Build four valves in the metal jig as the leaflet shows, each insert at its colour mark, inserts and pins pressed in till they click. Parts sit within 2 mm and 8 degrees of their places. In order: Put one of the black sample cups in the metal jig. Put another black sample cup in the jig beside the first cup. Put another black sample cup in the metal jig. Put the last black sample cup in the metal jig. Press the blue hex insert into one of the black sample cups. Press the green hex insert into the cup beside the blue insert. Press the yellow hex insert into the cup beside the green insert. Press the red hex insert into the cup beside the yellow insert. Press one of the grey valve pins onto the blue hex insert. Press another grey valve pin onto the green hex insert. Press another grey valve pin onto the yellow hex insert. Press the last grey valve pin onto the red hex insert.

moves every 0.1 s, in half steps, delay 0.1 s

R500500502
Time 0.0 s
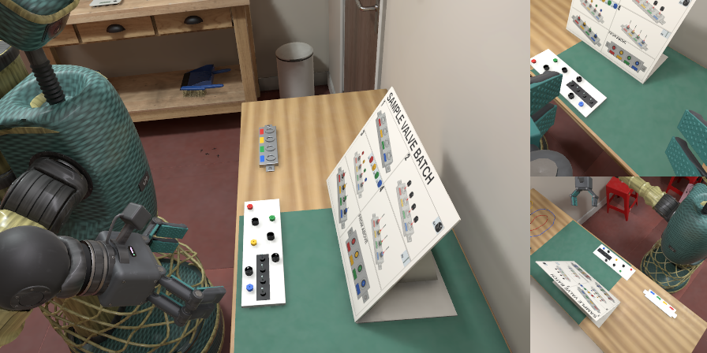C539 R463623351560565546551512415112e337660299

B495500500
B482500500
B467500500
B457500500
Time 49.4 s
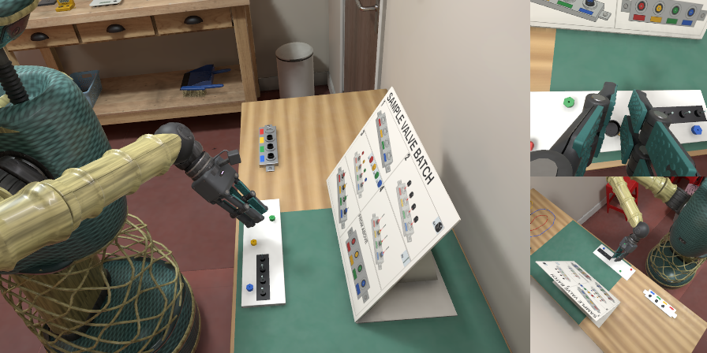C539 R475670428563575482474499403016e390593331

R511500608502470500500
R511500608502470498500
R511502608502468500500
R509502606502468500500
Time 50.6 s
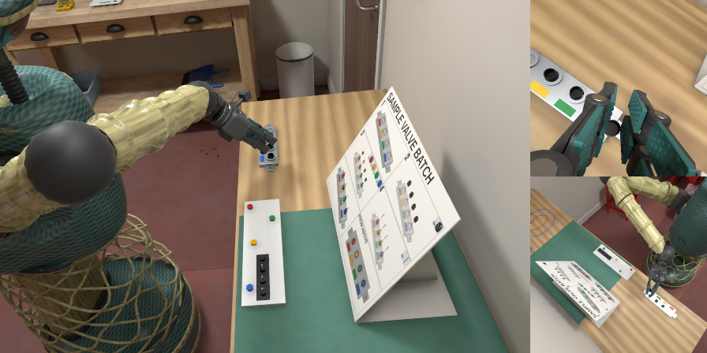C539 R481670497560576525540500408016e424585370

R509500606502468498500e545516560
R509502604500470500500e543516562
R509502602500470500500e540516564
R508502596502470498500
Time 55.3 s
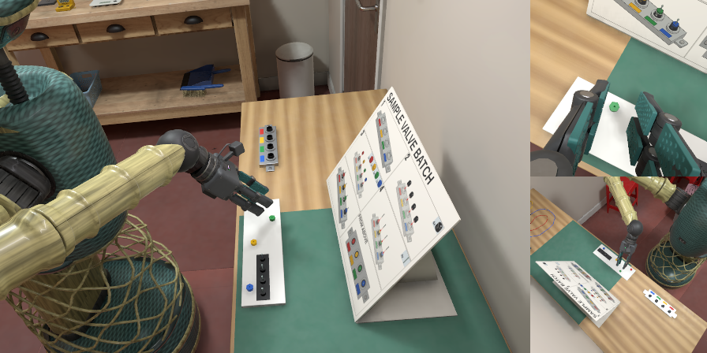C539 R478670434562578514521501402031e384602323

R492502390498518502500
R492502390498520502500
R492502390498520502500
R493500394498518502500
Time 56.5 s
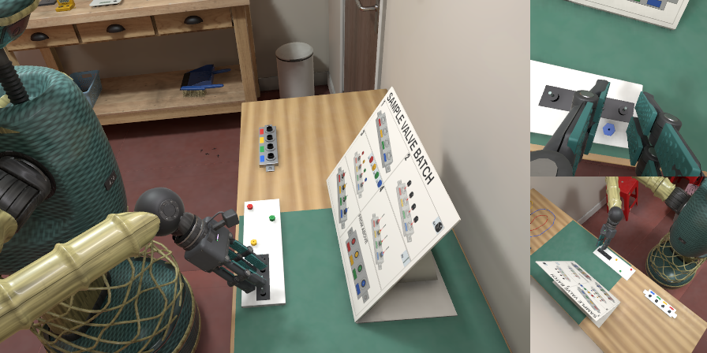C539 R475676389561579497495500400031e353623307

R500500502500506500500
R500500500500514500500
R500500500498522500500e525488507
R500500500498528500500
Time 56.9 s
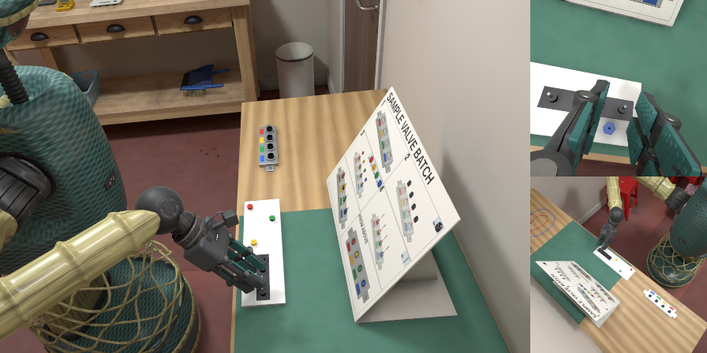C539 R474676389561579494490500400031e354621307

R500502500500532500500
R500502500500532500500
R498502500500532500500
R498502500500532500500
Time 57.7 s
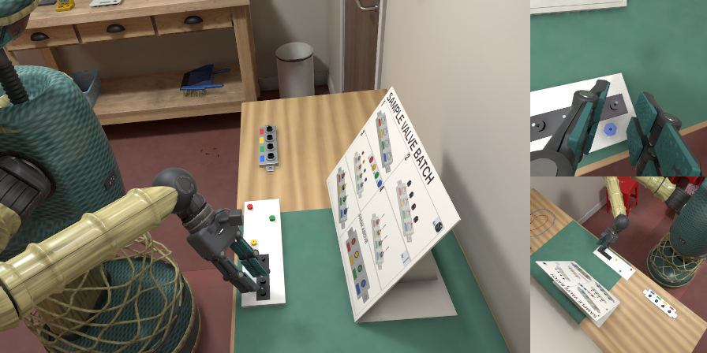C539 R474677388553579469449500414031e369611314

R500500502500504500500
hold
hold
R500500500
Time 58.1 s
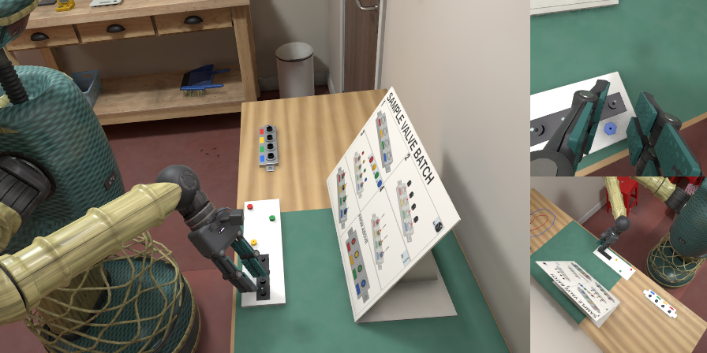C539 R474677388551579466445500416031e371610315

R500502500500500500488
R500510502
R500518502
R500516502
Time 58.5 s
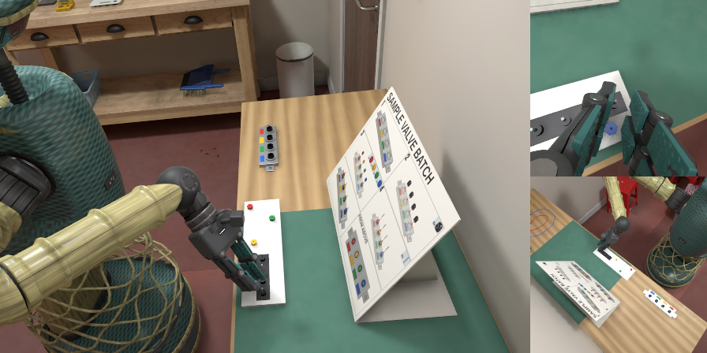C539 R474679388551579466445500417019e371610315

R500508502
R500502502
hold
R500500500500500500481
hold
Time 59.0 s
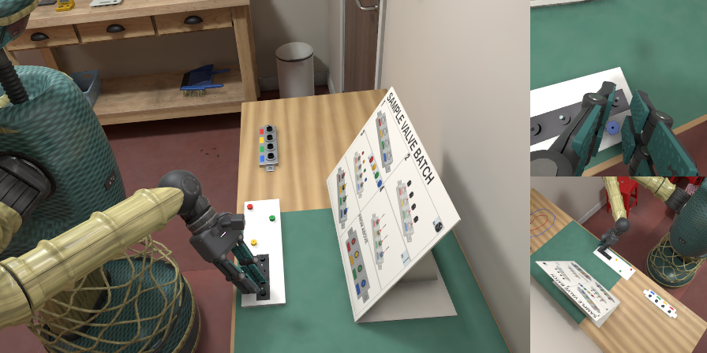C539 R474681388551579466445500416019e372611315

hold
hold
hold
hold
R500476502
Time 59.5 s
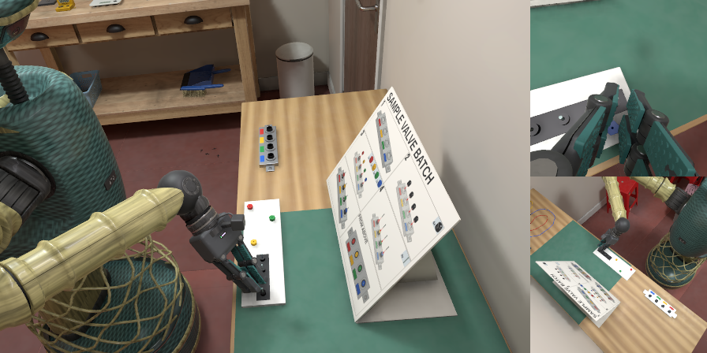C539 R474681388551579466445500417013e372611315

R500456504500498500500
R501448522500494500500
R505454543500490500500
R509472570500482500500
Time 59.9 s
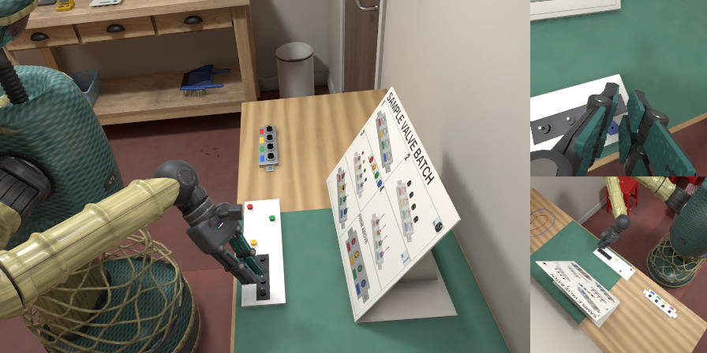C539 R474673390552579467447500415013e371608316

R511490590500474500500
R512500600500470500500e553476531
R513502604500468500500e556480533
R513500606500468500500e558478537
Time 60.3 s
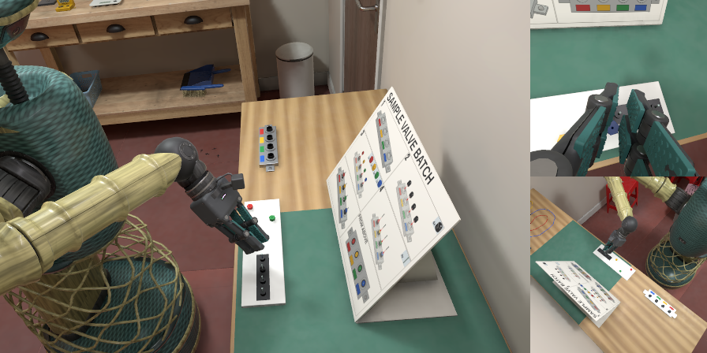C539 R476670407557579476462499408013e380601322

R513500606502468500500
R513500608502468500500
R511502606502468500500
R511502606502468500500
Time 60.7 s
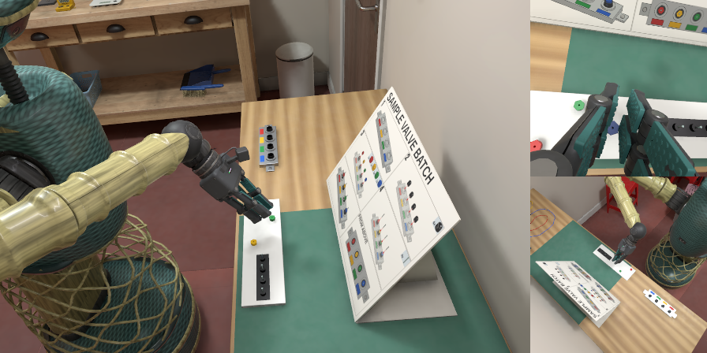C539 R479670430561579490484499401013e392595331

R511500606502468500500
R511500606502468500500e557492547
R513502606500468498500e558496550
R513502606500468498500e558496554
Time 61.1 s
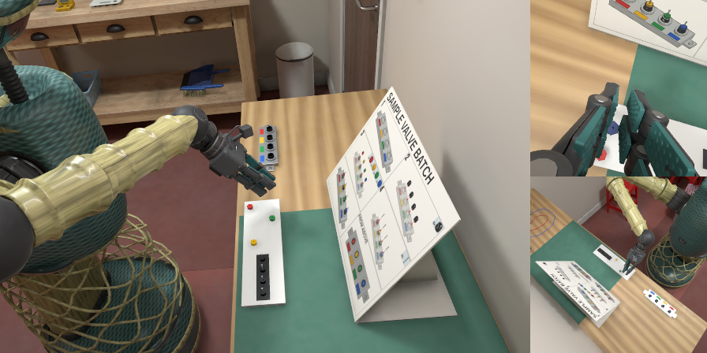C539 R481670453561579504507500400013e405591343

R511500606502470500500
R511500606502470500500
R511500606502468500500
R511502606502468500500
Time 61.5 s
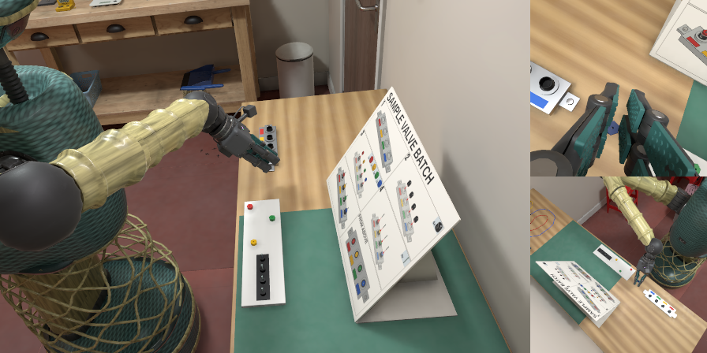C539 R483670476559579517529499404013e417589356

R510502600502470498500
R508508580502476498500e541514541
R506516551500482500500e531520526
R503524525
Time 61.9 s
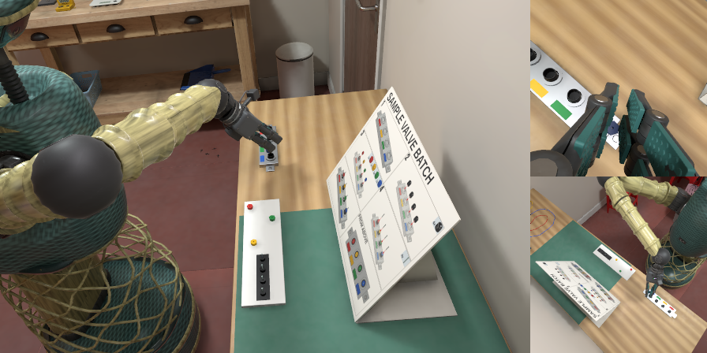C539 R485671497554579529548500412013e427590368

R503526510
R501518506
hold
hold
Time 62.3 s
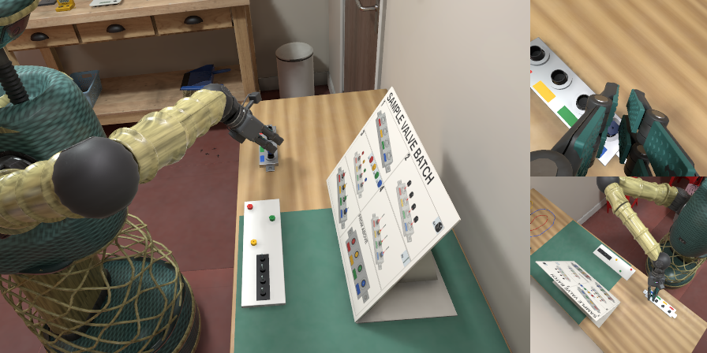C539 R486676500552579531552500414013e430593370

hold
R500506498
R500510498
R500512500
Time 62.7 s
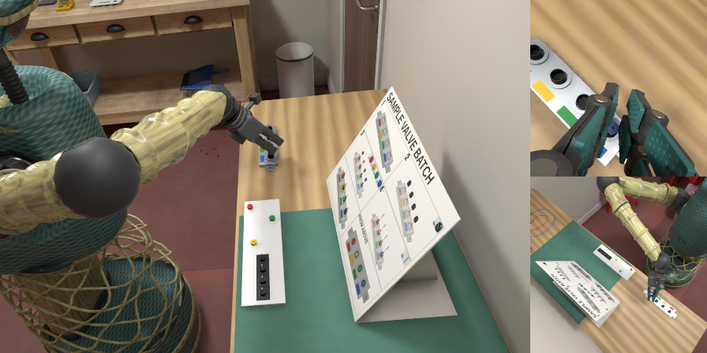C539 R486677500552579531552500414013e431593370

R500510500
hold
hold
hold
R500506502
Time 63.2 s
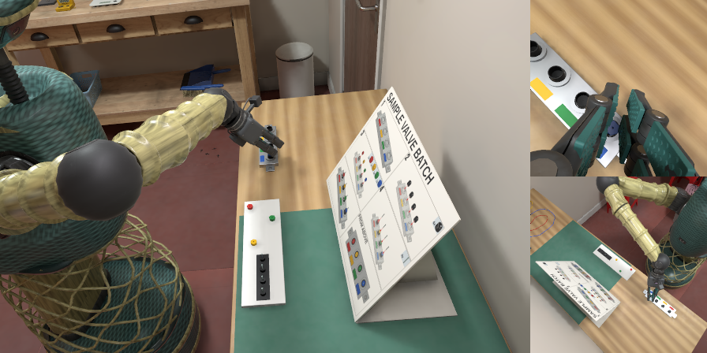C539 R486678500553579532552500414013e431594370

R500510502
R502514502
R502518502
R502522502
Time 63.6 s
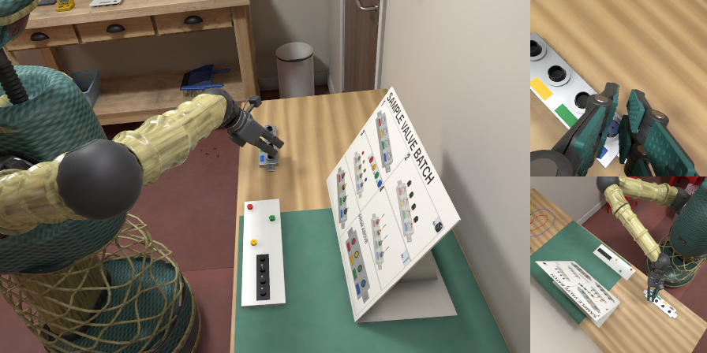C539 R486678500553579531552499414013e431594371

R502526500
hold
R504526502500500502500
hold
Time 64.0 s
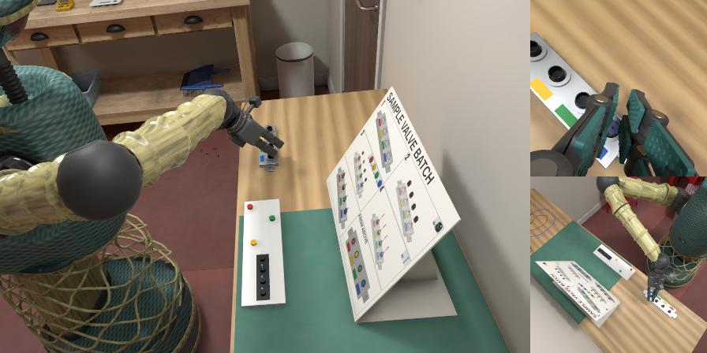C539 R486679500553579532552500414013e431595370

hold
R502520500
R502514500
R500508500
R500502500500500500517
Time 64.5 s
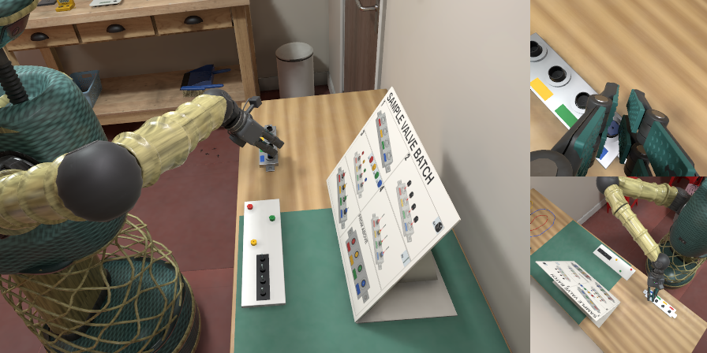C539 R486678500553579532552500415013e431595370

hold
hold
hold
R498494500
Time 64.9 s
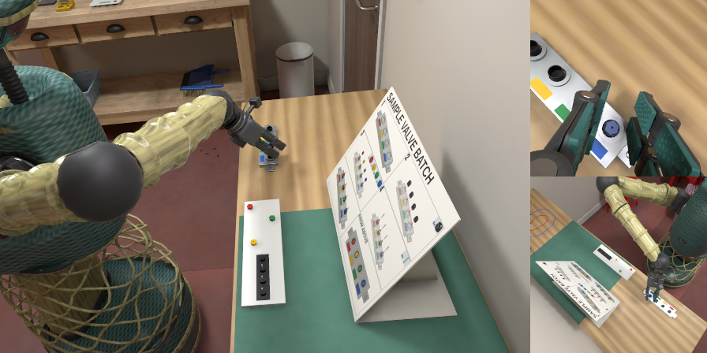C539 R486679500553579532552500415030e431595370

R498476500
R499458494500502500500
R502458470498510502500
R501470442498520504500
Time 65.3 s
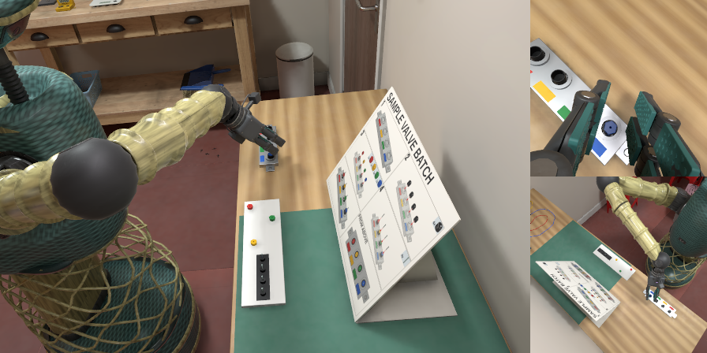C539 R485674499553579532551500414030e429592369

R503488414500528504500
R503496398500534504500e457500442
R502502389499536506500
R504502390497536506500
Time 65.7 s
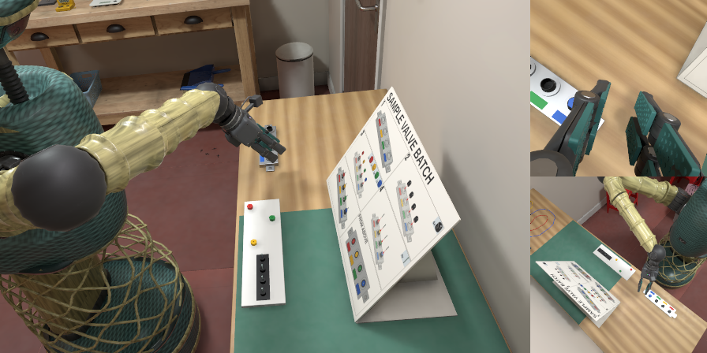C539 R486670482556580521534501406030e421590360

R502502389497536506500
R502502389497536506500
R502502387497538506500
R501502393497536506500e459510457
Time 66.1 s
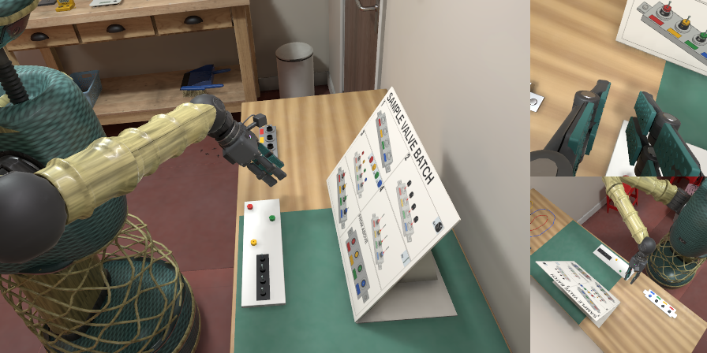C539 R487671458556583506508501400030e410590348

R500508417497530506500
R501516444500522504500
R502524470
R501528488498504500500
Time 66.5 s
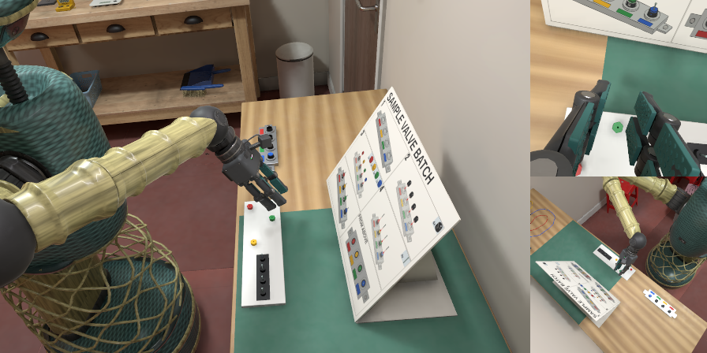C539 R487672440553585493486501401030e403592340

R500520496
hold
hold
hold
